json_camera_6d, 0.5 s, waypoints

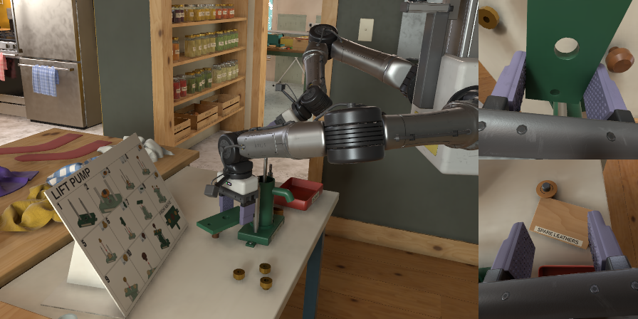R 106 -97 1488, -75 46 48, 37 -30 88, 57. L -7 133 1138, -3 94 34, -69 -26 67, 60. Base. Camera 617, 3 -94 -33
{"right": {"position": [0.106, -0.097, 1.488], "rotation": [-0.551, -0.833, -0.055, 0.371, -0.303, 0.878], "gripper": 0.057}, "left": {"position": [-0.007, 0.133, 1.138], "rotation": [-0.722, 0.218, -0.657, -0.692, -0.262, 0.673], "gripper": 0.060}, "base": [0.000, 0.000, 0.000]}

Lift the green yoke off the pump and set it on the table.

{"right": {"position": [0.106, -0.097, 1.488], "rotation": [-0.551, -0.833, -0.055, 0.371, -0.303, 0.878], "gripper": 0.057}, "left": {"position": [-0.017, 0.228, 1.151], "rotation": [-0.775, 0.184, -0.604, -0.631, -0.275, 0.725], "gripper": 0.050}, "base": [0.000, 0.000, 0.000]}
